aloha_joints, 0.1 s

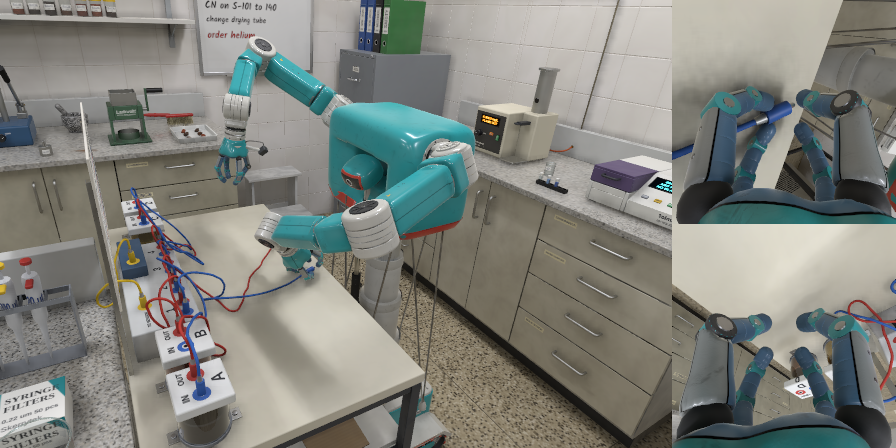R joints 120 63 -113 116 107 -67 58, 422 -235 190, 11 -9 -99, 99 13 10, 34, tips 0 -24 123, 24 0 123, 0 24 123, -24 0 124. L joints 75 38 -89 95 -58 70 -53, 310 72 19, -59 -26 -77, -24 -85 46, 31, tips 0 24 123, 21 0 122, 0 -20 121, -23 0 123. Torso joints 505. Base. Camera 760 979 649, -45 -78 -44, -87 49 4
[1.308, 0.655, -1.546, 1.660, -1.014, 1.228, -0.933, 0.24, 0.000, 0.024, 0.123, 0.021, 0.000, 0.122, 0.000, -0.020, 0.121, -0.023, 0.000, 0.123, 2.091, 1.108, -1.977, 2.028, 1.867, -1.164, 1.020, 0.27, 0.000, -0.024, 0.123, 0.024, 0.000, 0.123, 0.000, 0.024, 0.123, -0.024, 0.000, 0.124, 0.505, 0.000, 0.000, 0.000]

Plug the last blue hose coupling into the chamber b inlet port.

[1.302, 0.651, -1.551, 1.658, -1.017, 1.225, -0.936, 0.20, 0.000, 0.019, 0.123, 0.020, 0.000, 0.123, 0.000, -0.020, 0.123, -0.019, 0.000, 0.123, 2.092, 1.108, -1.977, 2.028, 1.867, -1.165, 1.020, 0.27, 0.000, -0.024, 0.123, 0.024, 0.000, 0.123, 0.000, 0.024, 0.123, -0.024, 0.000, 0.123, 0.504, 0.000, 0.000, 0.000]
